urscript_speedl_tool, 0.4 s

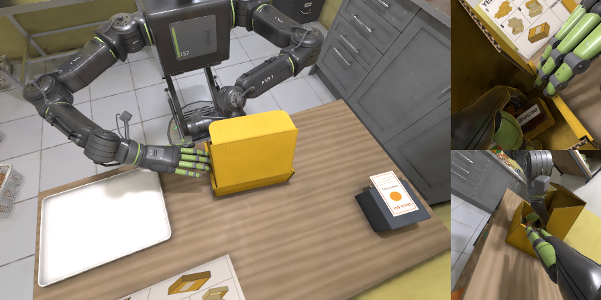R -135 585 248, 24 97 1, 97 -24 4, 30, tips 56 104 75, 27 144 96, 5 154 102, -18 144 97, -40 124 85. L 33 607 253, 3 100 -8, -22 8 97, 68, tips 15 -3 124, 24 -87 125, 7 -86 125, -10 -41 64, -22 -40 57. Base. Camera 1447, 1 89 46, 100 -1 0

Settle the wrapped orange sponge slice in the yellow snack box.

speedl(in_tool([0.000, 0.000, 0.000, 0.00, 0.00, 0.00]), a=5) # right
rq_move(186) # right
set_thumb([0.000, 0.000, 0.000]) # right
set_index([0.000, 0.000, 0.000]) # right
set_middle([-0.002, -0.002, 0.001]) # right
set_ring([0.000, 0.000, 0.000]) # right
set_little([0.000, 0.000, 0.000]) # right
speedl(in_tool([-0.001, -0.003, -0.055, 0.24, 0.01, 0.00]), a=5) # left
rq_move(81) # left
set_thumb([0.001, -0.009, 0.000]) # left
set_index([0.000, 0.000, 0.000]) # left
set_middle([0.000, 0.000, 0.000]) # left
set_ring([0.000, 0.002, 0.003]) # left
set_little([0.002, 0.000, 0.006]) # left
set_base([0.000, 0.000, 0.000])
